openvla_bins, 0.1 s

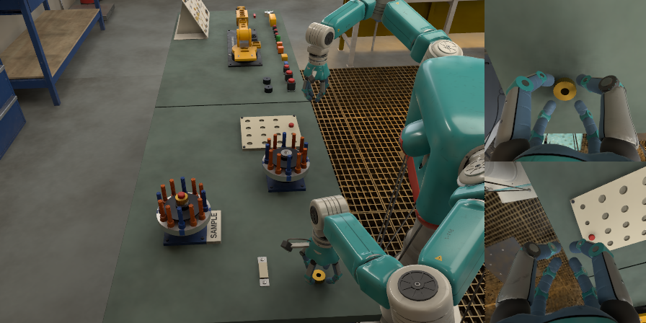R 248 -224 1414, 3 79 62, -43 -55 72, 21, tips 0 -17 123, 17 0 123, 0 17 123, -17 0 123. L 193 278 1033, 1 78 62, -73 -42 54, 45, tips 0 29 123, 29 0 123, 0 -29 123, -29 0 123. Base. Camera 890, -2 -78 -62

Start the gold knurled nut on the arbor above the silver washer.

128 128 128 128 128 128 42 128 128 128 128 128 128 128 128 128 128 128 128 128 131 130 128 128 128 90 128 128 128 128 128 128 128 128 128 128 128 128 128 128 128
